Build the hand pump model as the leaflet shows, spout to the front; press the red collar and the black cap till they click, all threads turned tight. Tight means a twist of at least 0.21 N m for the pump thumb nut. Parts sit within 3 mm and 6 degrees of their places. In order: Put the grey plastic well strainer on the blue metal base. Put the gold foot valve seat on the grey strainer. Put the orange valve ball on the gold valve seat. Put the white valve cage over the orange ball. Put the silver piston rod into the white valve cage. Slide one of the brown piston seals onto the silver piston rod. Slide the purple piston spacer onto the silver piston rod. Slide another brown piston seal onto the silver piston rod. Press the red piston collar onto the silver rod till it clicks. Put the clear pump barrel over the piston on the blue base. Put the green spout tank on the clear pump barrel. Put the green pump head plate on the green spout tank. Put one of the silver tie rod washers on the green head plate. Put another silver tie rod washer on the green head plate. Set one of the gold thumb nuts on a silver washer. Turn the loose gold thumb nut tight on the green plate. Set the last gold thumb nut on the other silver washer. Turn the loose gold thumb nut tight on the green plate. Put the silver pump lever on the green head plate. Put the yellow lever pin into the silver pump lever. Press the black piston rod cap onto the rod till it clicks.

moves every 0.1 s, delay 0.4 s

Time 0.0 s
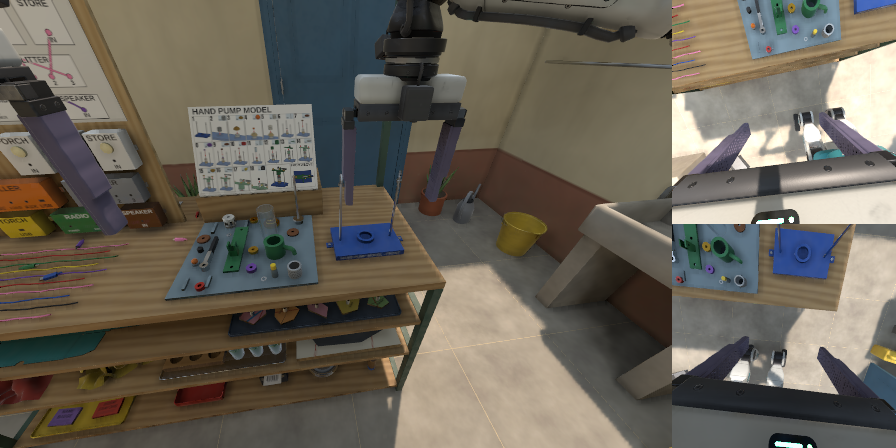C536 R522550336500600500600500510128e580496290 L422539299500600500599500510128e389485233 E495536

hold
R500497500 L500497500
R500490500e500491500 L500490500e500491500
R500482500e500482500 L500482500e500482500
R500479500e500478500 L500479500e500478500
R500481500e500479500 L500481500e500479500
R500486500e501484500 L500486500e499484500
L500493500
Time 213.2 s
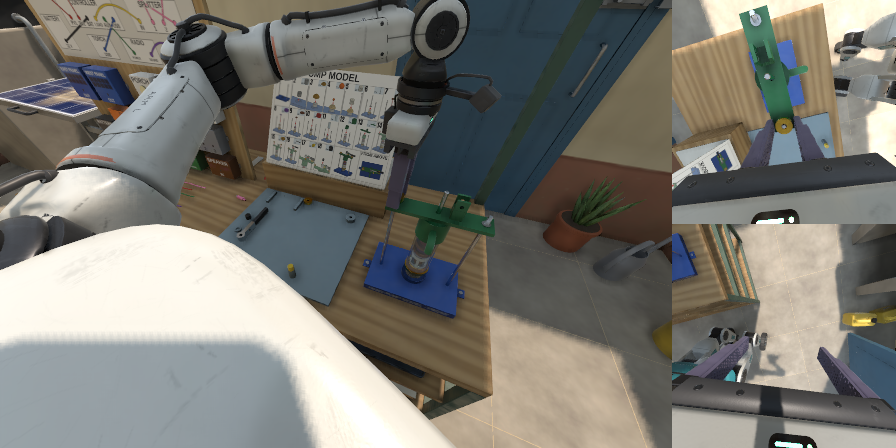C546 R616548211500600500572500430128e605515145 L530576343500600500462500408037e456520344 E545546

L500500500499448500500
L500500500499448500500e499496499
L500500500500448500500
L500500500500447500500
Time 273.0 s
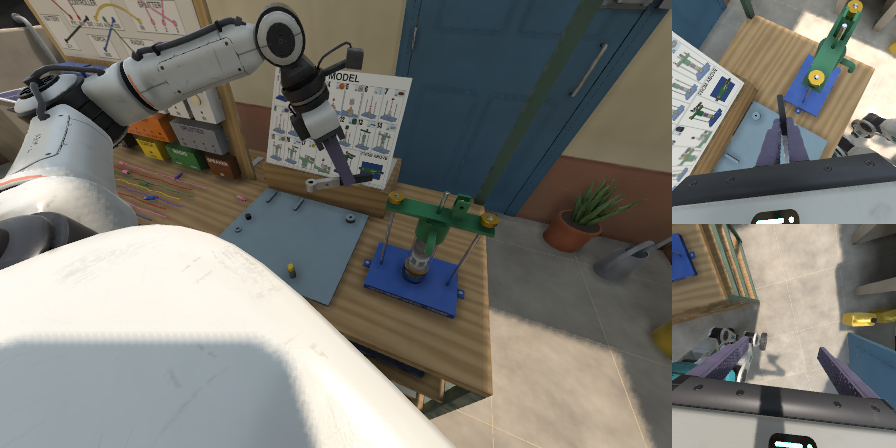C546 R616549211500600500572500430128e605515145 L509572355537592508523500403011e413531334 E545546

L550488477500517499500e549487507
L550491476500517499500e548487503
L550493477500516499500
L550497477500512499500
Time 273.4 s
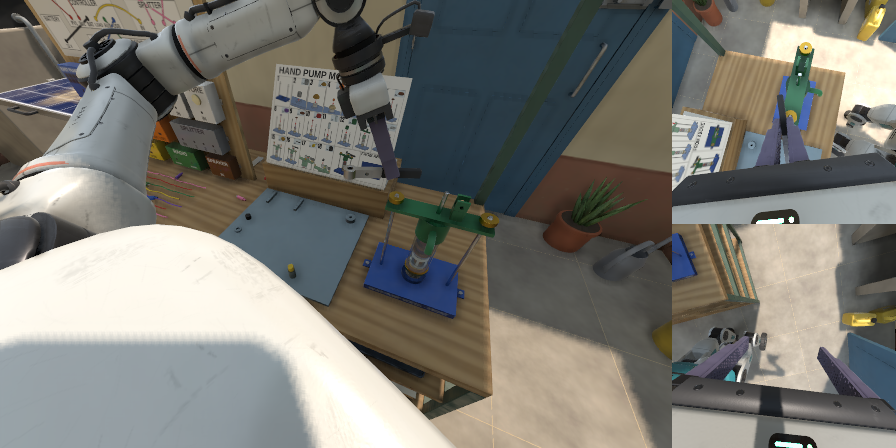C546 R616549211500600500572500430128e605515145 L530563345538592498495500400011e432523341 E545546

L548500478500508499500
L537503483
L524505489
L511506496
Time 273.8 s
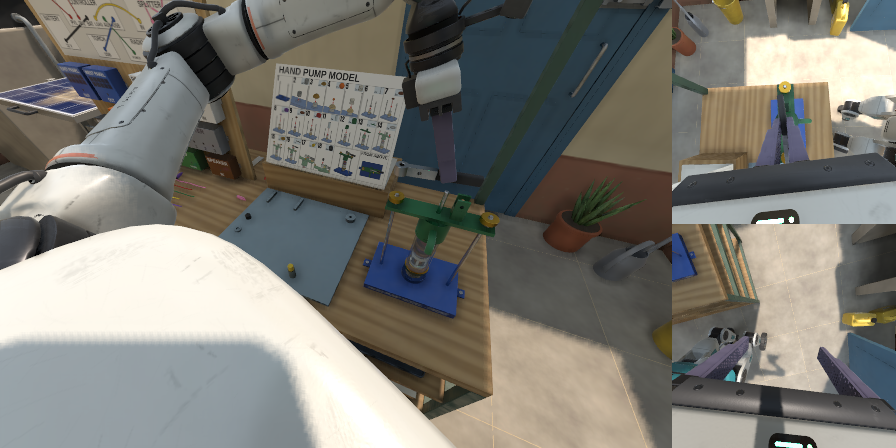C546 R616548211500600500572500430128e605515145 L551558335536592488470499405011e455518343 E545546

L503505500
L500504501500500500500
hold
hold
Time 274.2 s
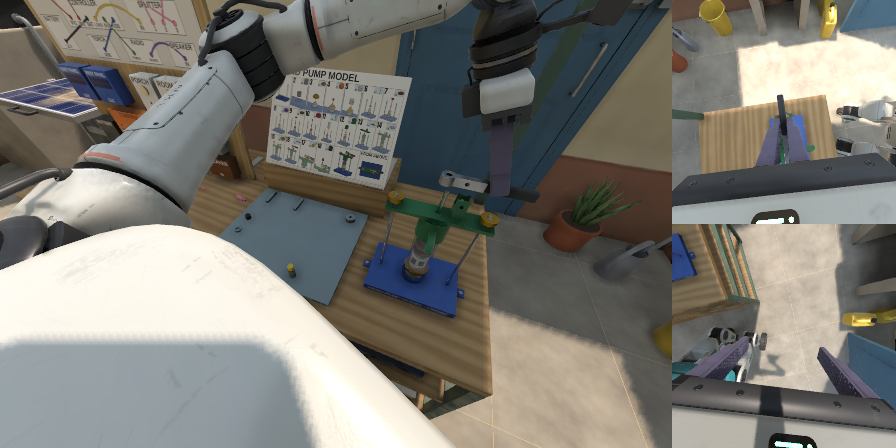C546 R616548211500600500572500430128e604515145 L568559328536592485463499407011e471517341 E545546

hold
L499504500
L499508500e496500501
L500509500
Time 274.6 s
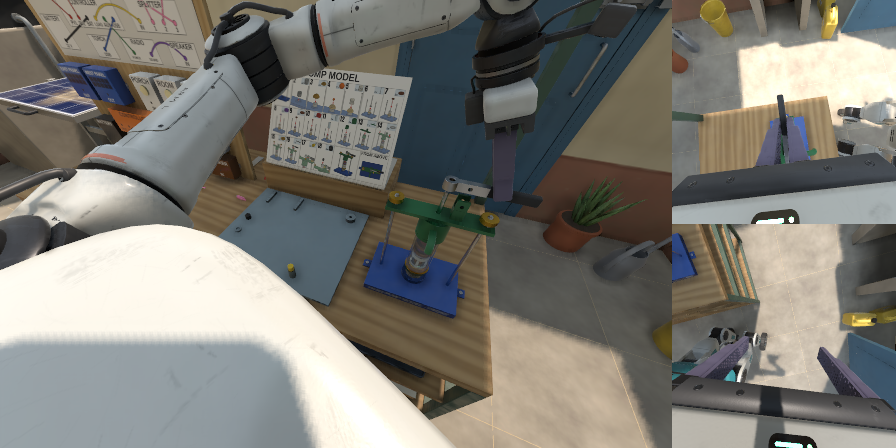C546 R616548211500600500572500430128e604515145 L569561328536592485463500407011e472518341 E545546

L500508500501500500500
L500510500
L500511500
L500511500
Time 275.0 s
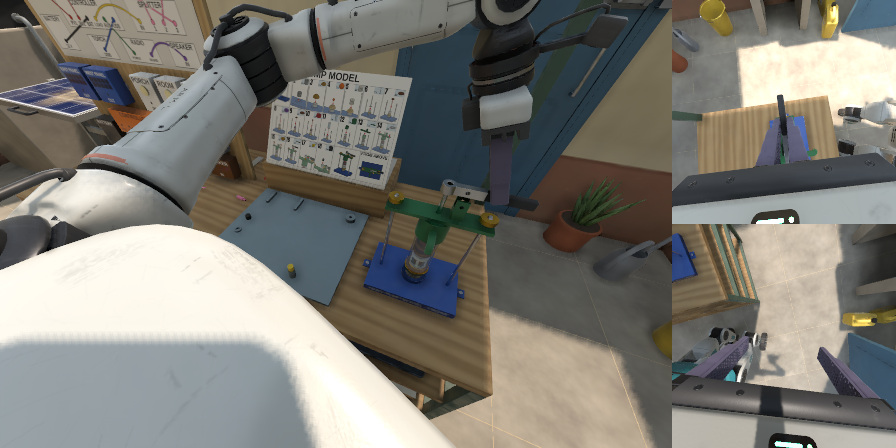C546 R616548211500600500572500430128e604515145 L569564328536592485463500407011e471519342 E545546

L500510500
L500506500
hold
hold
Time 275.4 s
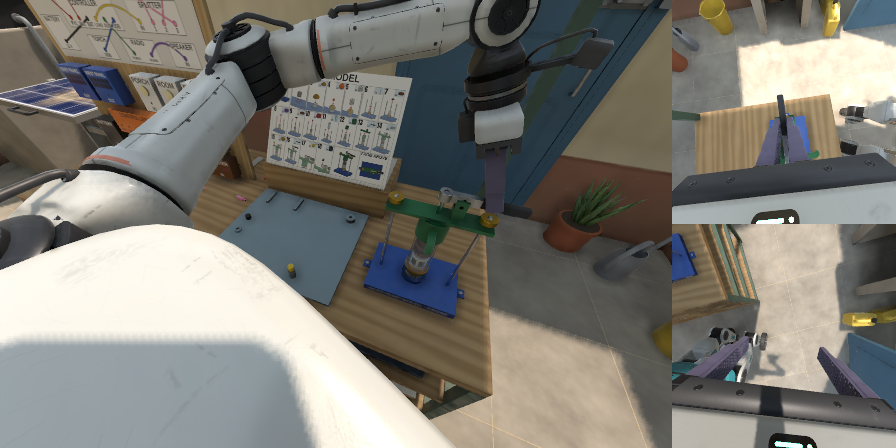C546 R616549211500600500572500430128e605515145 L569568328536592486463500407011e471520342 E545546

L500501500500500500511
hold
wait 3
L500500500
L498495501
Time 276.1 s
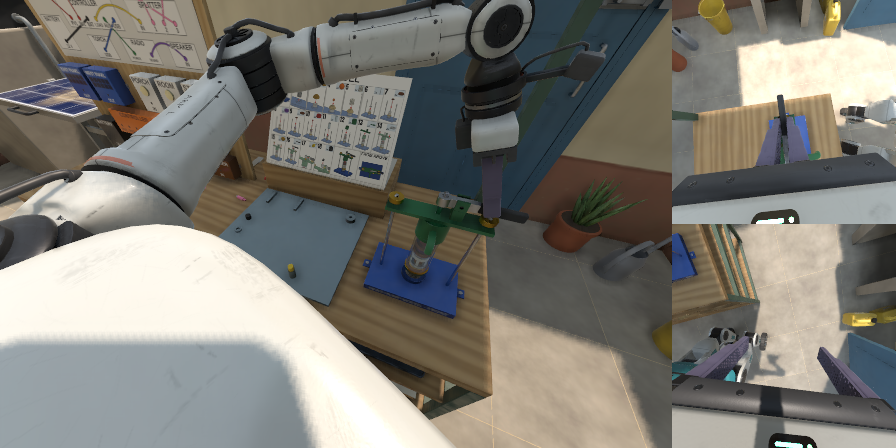C546 R616549211500600500572500430128e605515145 L569570328536592486463500407011e471522343 E545546

L494486502
L489479504
L482478505499499500500
L472481506499496503500
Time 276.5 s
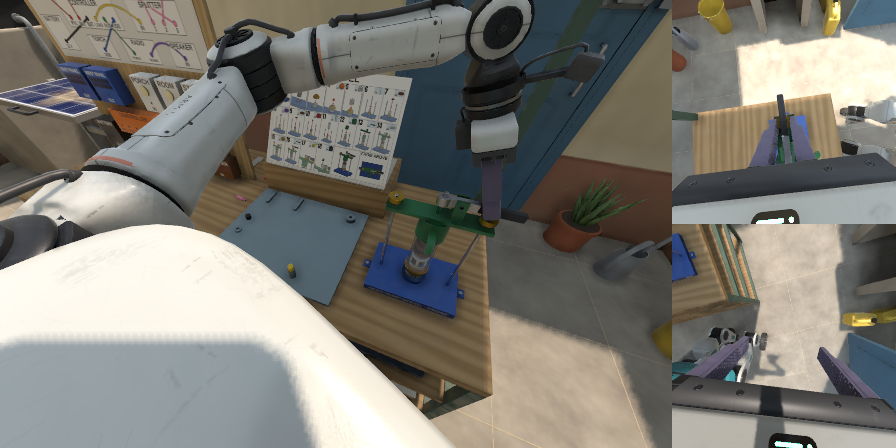C546 R616549211500600500572500430128e605515145 L569571328536592486463500407022e471522343 E545546

L460487507498491507500e475490501
L454493507497488510500e473490500
L454499508497487512500
L456505507497486512500
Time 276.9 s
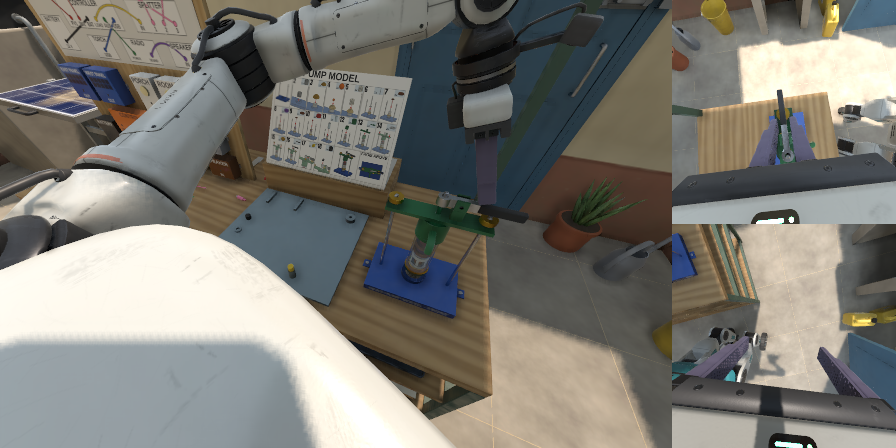C546 R616549211500600500572500430128e604515145 L562562330536592486464500407022e466519343 E545546

L457511507497486512500
L458516506497486513505
L460519506497486513500
L462523506497485512500
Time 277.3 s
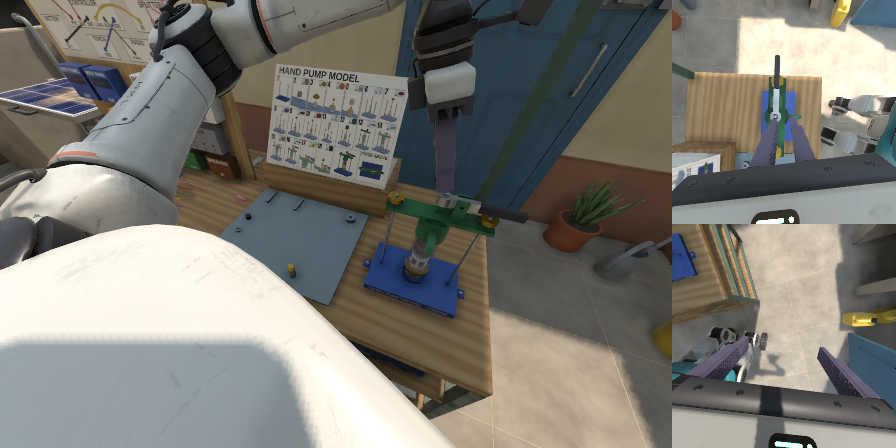C546 R616549211500600500572500430128e605515145 L543560333525596488482492402022e455516343 E545546

L463526505497485512500e483506499
L465527504497486512500
L467527504497486512500
L467529505497486512500
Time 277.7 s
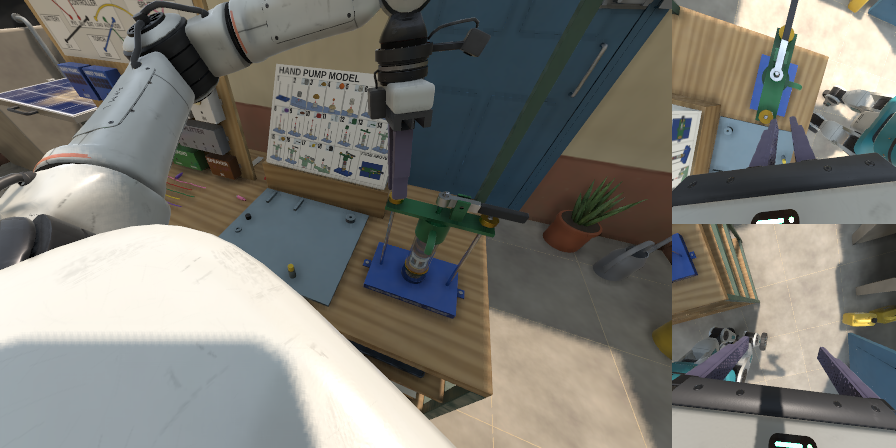C546 R616549211500600500572500430128e604515145 L525567335511599487506487401022e446518343 E545546

L467529505497486512500
L468529504497486512500
L468528504497486512500
L468528504497486512500
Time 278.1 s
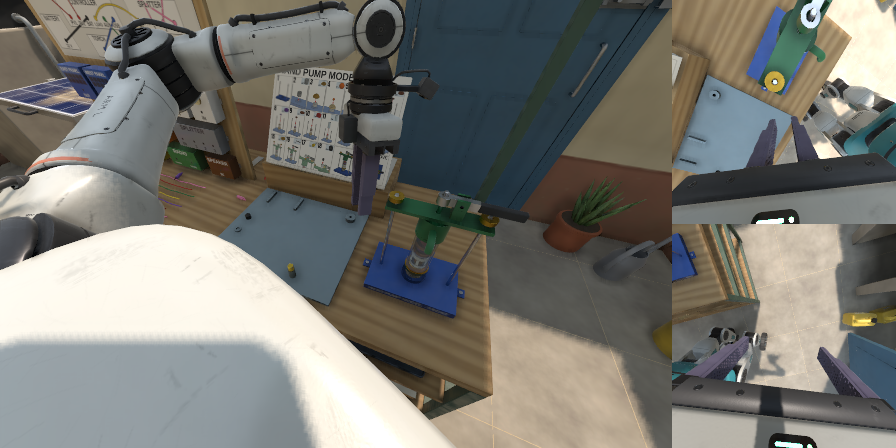C546 R616548211500600500572500430128e604515145 L510579337496599483530485406027e439521343 E545546

L468528503497486512500
L468529502498486512500e491507498
L469530501498486512500
L471532500498487510500
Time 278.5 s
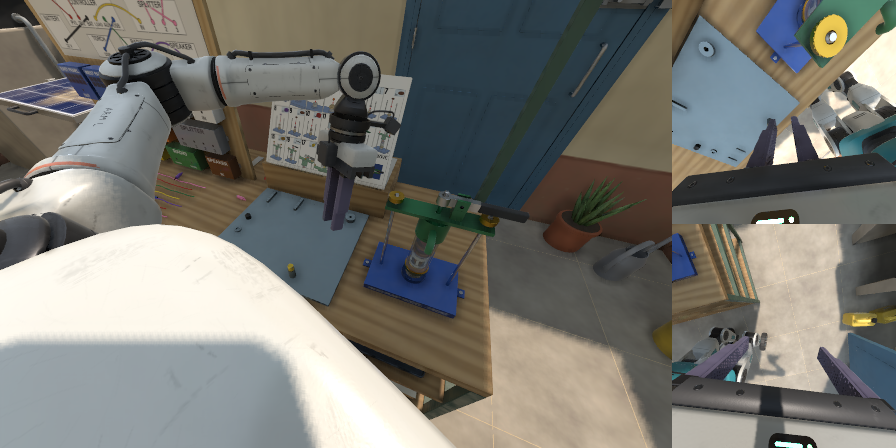C546 R616548211500600500572500430128e604515145 L496591339484596476552488415027e434527342 E545546

L470536497498488509500
L474535495498492507500
L484528493499496503500
L492519493
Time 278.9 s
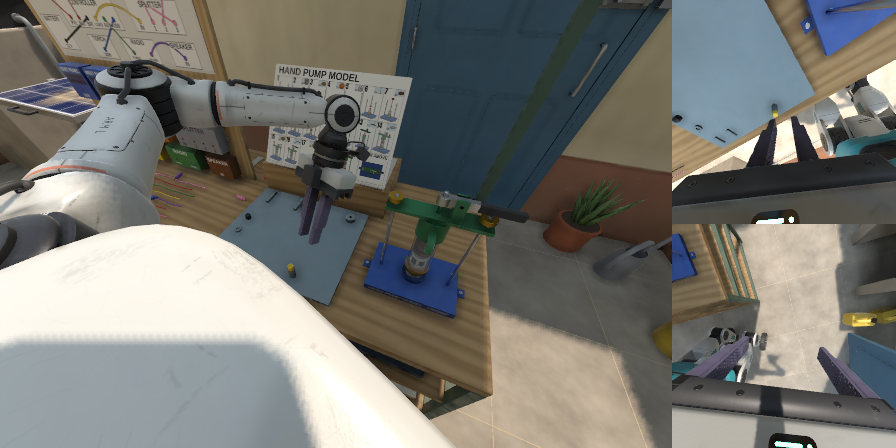C546 R616548211500600500572500430128e605515145 L482604339473591468570496429027e430531341 E545546

L496510496
L498505498
hold
L500501500
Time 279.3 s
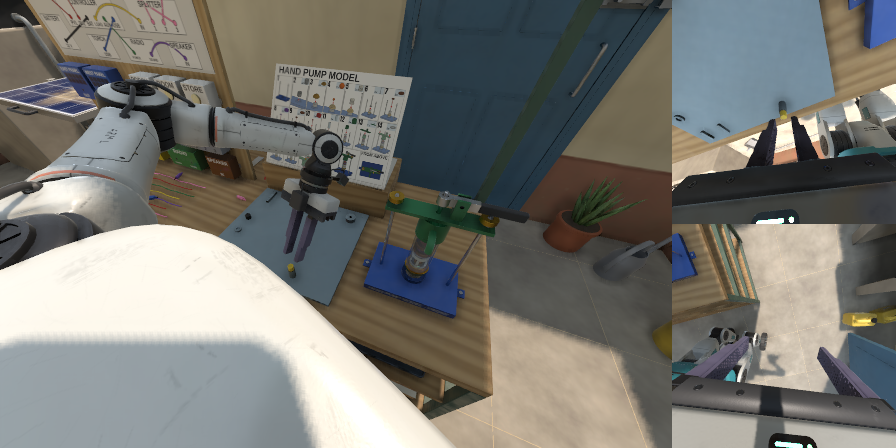C546 R616548211500600500572500430128e605515145 L473618337469587462577500436027e426536340 E545546

hold
hold
hold
L498507497
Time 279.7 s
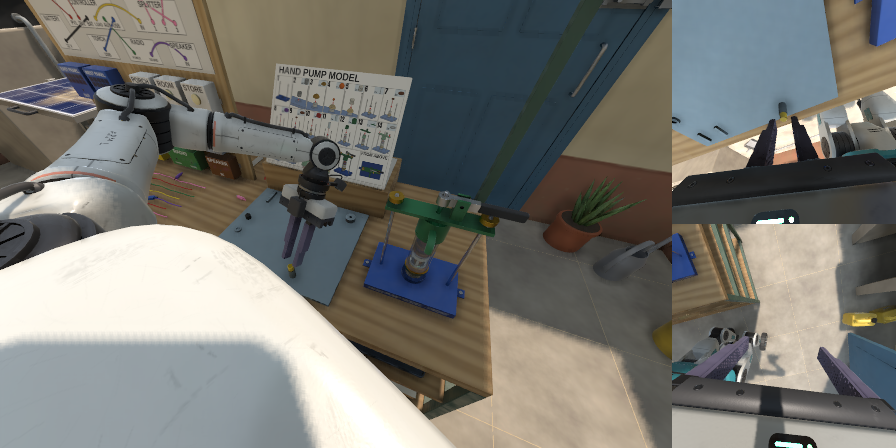C546 R616548211500600500572500430128e605515145 L472620336470588463577500436027e425537340 E545546

L495513494
L495512495
L497508497500500500473
L499504498
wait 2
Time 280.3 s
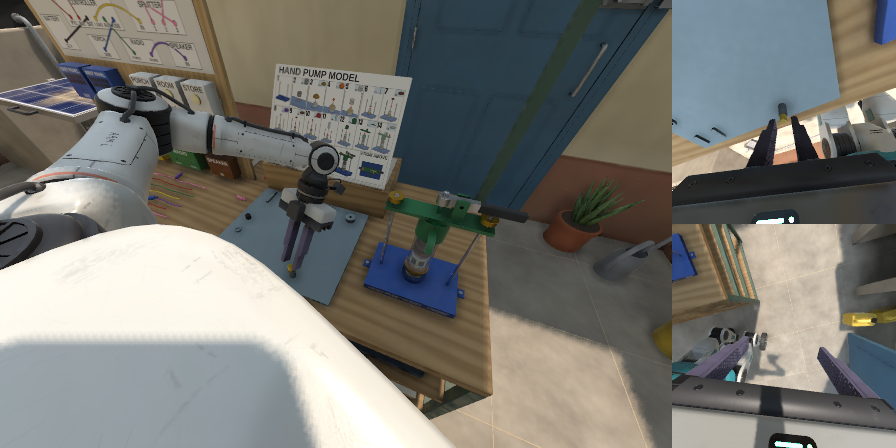C546 R616548211500600500572500430128e604515145 L471623335469588463577500436027e424537340 E545546

hold
hold
L500498500
L500491500
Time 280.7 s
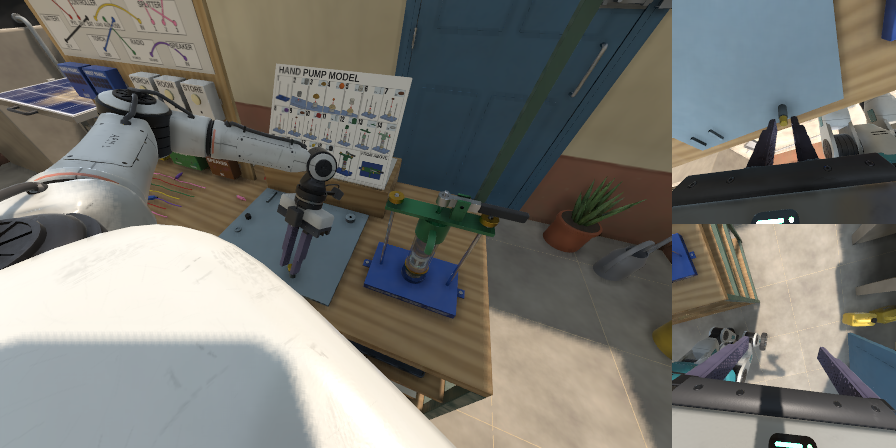C546 R616548211500600500572500430128e604515145 L471625334469588463577500436027e424538340 E545546

L500482500
Re500499500 L501474500e496491498
L504470499501500500500e496489498
L513467496504500498500
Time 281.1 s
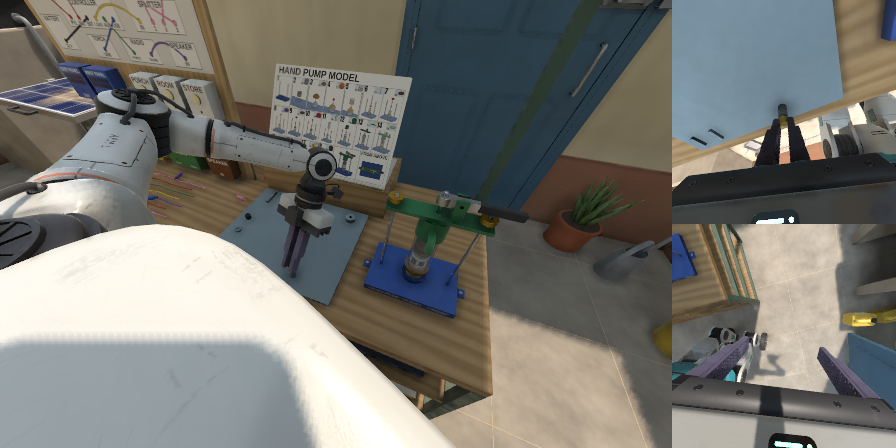C546 R616548211500600500572500430128e604515145 L471624334469588463577500436013e424538339 E545546

L523465494507499496500
L532463495512498493500
L537463496516497490500
L539464498518496488500
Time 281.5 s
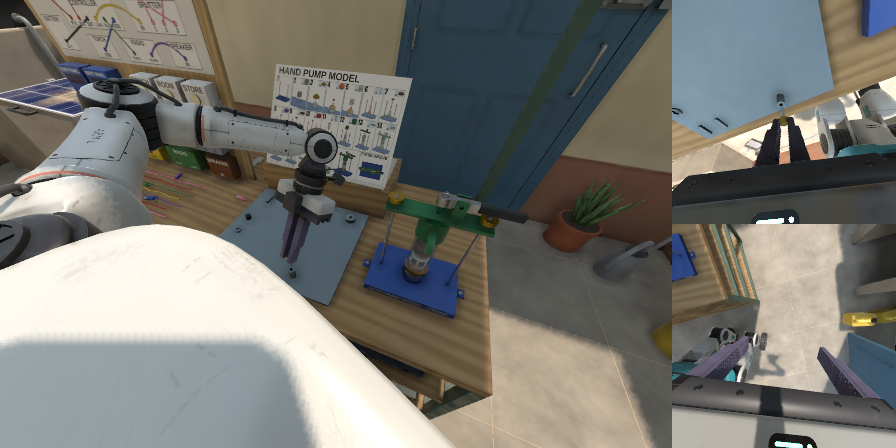C546 R616549211500600500572500430128e605515145 L472613333470589464577500436013e422535339 E545546

L539464500518496488500
L540464500518496488500e516480503
L541465500519497488500
L542465499519497488500
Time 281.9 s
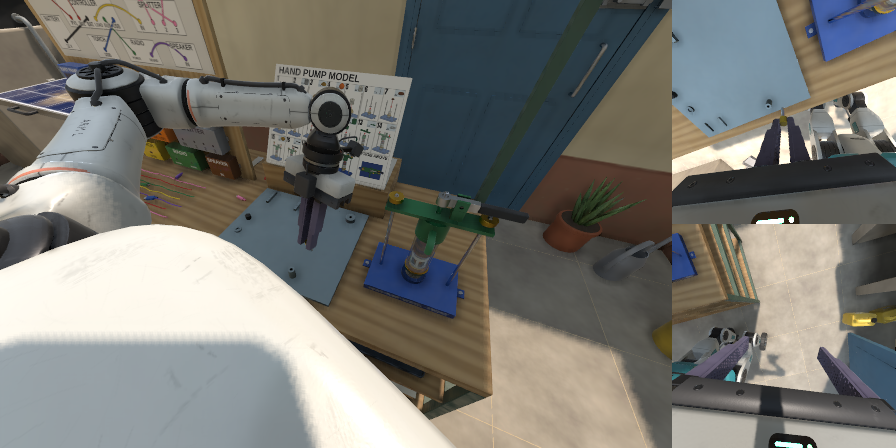C546 R616549211500600500572500430128e604515145 L486597332482597483579504439013e423530339 E545546

L541465497519496488500
L541465494519496488500
L541465491519497488500
L541467486519497488500e544467493
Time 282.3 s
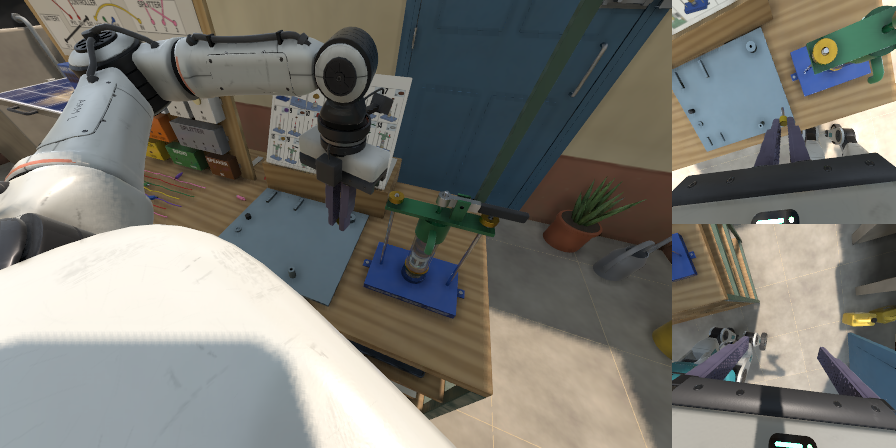C546 R616548211500600500572500430128e605515145 L504581332500599512583507445013e429522340 E545546

L540470482519497488500e549465487
L540474478519497488500e556467481
L540482475519497488500e559464471
L537498473519497487500e564465460
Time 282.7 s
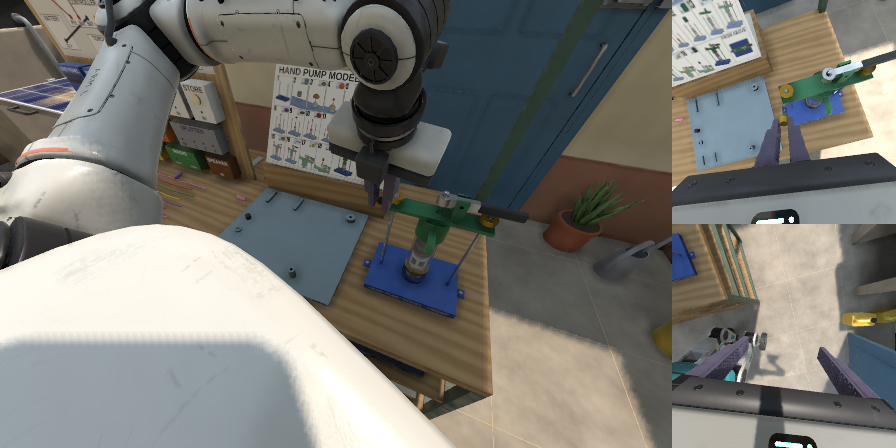C546 R616548211500600500572500430128e605515145 L522566329515590540588507452013e445511341 E545546

L532514474519497488500e567471450
L525529484516497490500e565491455
L520536496513498491500e555511468
L514529507508499494500
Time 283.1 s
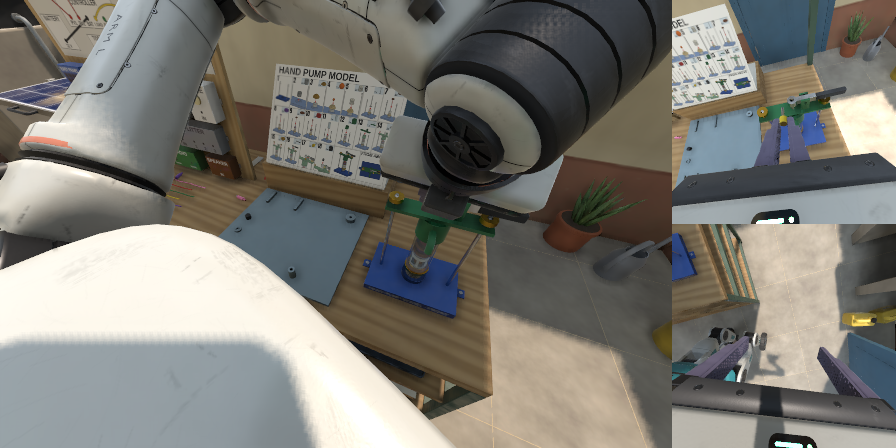C546 R616548211500600500572500430128e605515145 L539556319526571565591504459013e469495332 E545546

L510515514
L506505513
L503502508
hold
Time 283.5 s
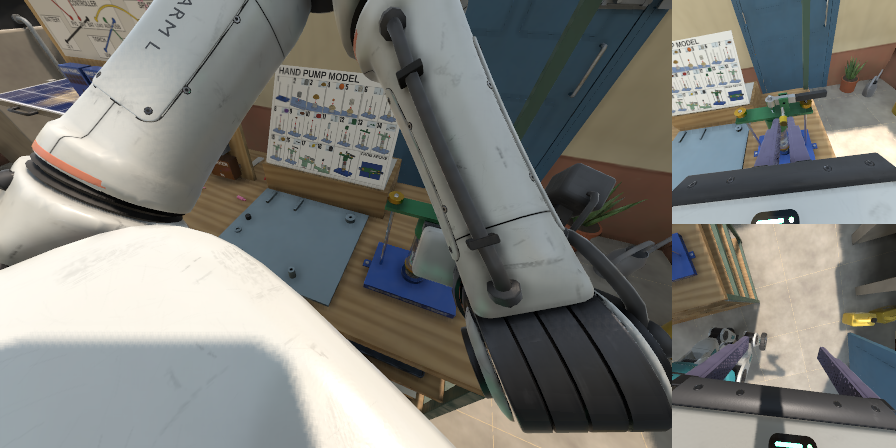C546 R616549211500600500572500430128e604515145 L550569314532549581593501463013e497490314 E545545

L500500501
L500500501
hold
hold
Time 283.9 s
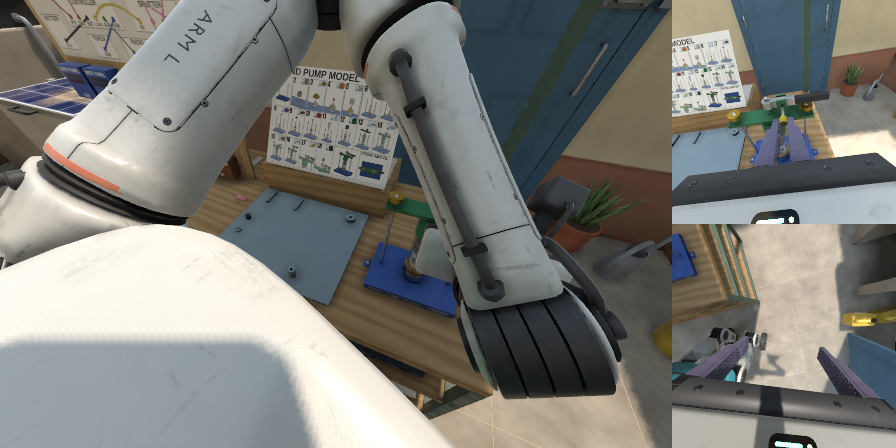C546 R616548211500600500572500430128e605515145 L552571319532548581593500463013e499493315 E545546

hold
L500500501
L500501503
L501501505
L502500505
L502500505
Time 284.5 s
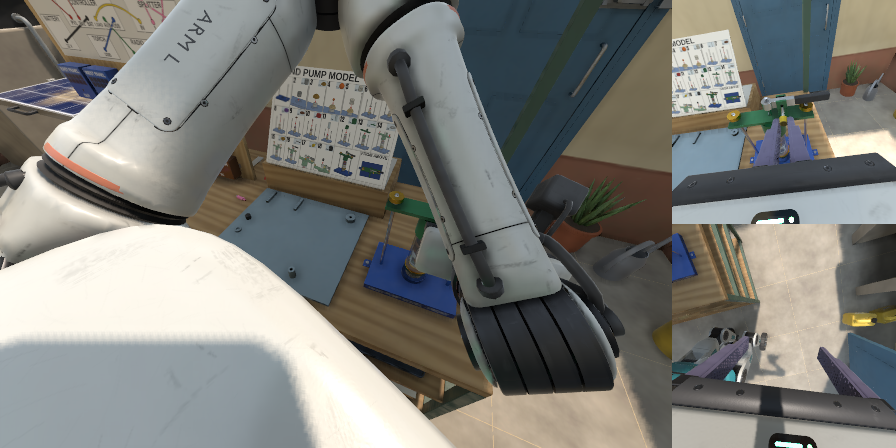C546 R616548211500600500572500430128e604515145 L552571319532548581593500463013e499493315 E545546

L502500505
L502500505
L502500505
L502500505
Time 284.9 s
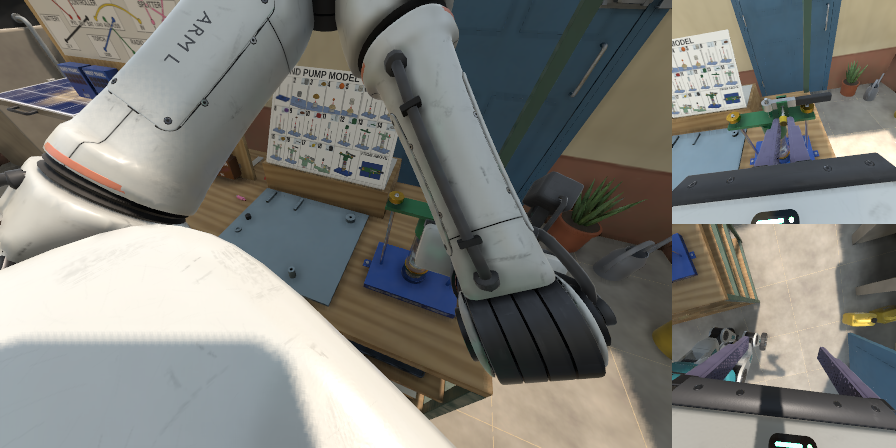C546 R616548211500600500572500430128e604515145 L553571321532548581593500463013e498494316 E545546

L502500506
L502500506
L502500505
L502500505
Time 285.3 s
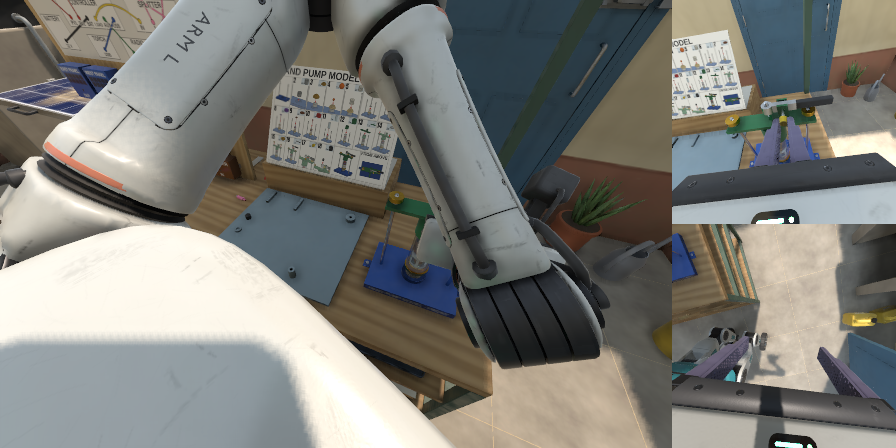C546 R616548211500600500572500430128e604515145 L553571323532548581593500463013e497494317 E545546

L502500505
L502500505
L502500505
L502500504
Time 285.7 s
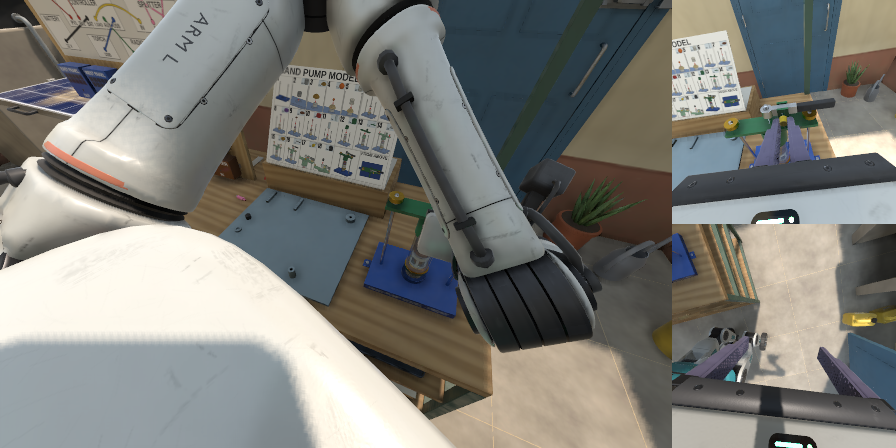C546 R616548211500600500572500430128e604515145 L554571325532548581593500463013e496494318 E545546

hold
hold
L500500501500500500500
hold
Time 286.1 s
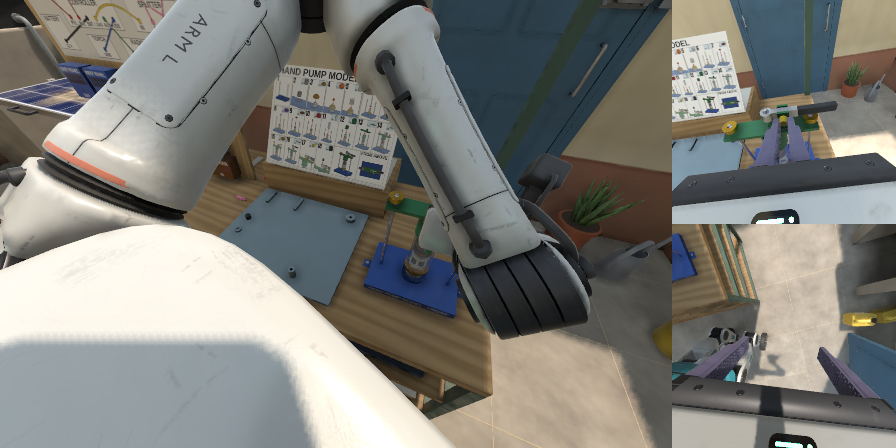C546 R616548211500600500572500430128e605515145 L555571327532548581593500463013e495494319 E545546

hold
hold
L500500500
hold
hold
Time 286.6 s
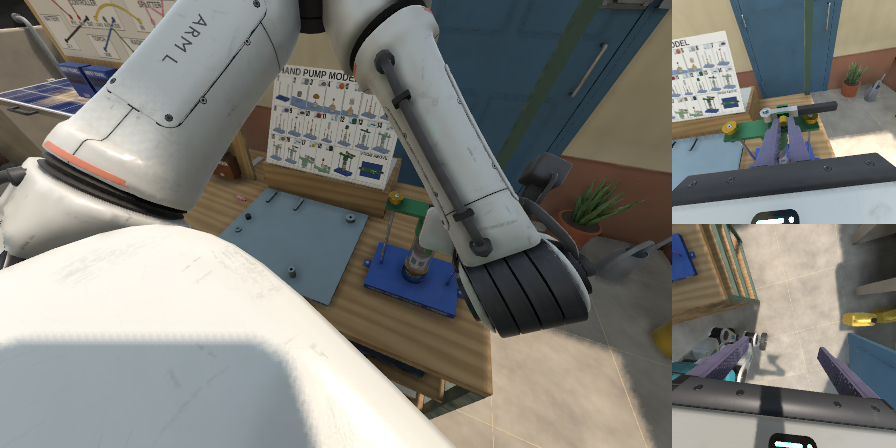C546 R616548211500600500572500430128e604515145 L555571327532549581593500463013e495494320 E545546

hold
hold
L500500500500500500512
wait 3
L498497496
L495492489
L490484491
L483475503498500501500
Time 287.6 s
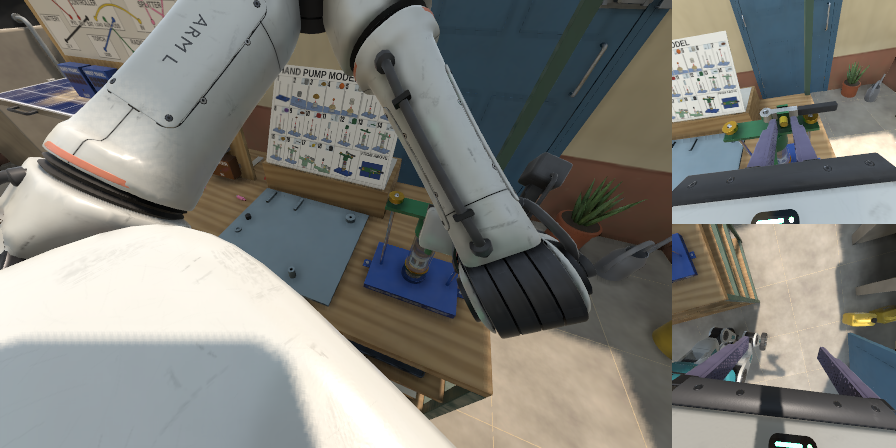C546 R616548211500600500572500430128e604515145 L555571327532549581593500463025e495494320 E545546

L478474520495500502500
L476480535492500503500e435492526
L473489543490501505500e428502527
L469497544489501505500e428513525
